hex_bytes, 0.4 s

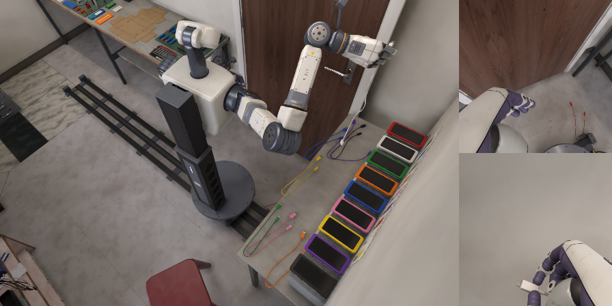R 416 607 724, 84 46 28, 43 -28 -86, 2, tips 17 34 106, 18 57 109, 6 44 65, -10 43 58, -21 41 52. L -77 1240 1237, 6 74 -67, -68 -46 -57, 96, tips 15 12 123, 21 -106 124, 4 -106 125, -13 -107 122, -28 -104 102. Base. Camera 2104, -9 84 54, 99 10 0

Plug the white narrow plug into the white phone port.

800800800800800800FFF800800800800800800800800800800800800800800800800800800800800800000800800800800800800800800800800800800800800800800800800
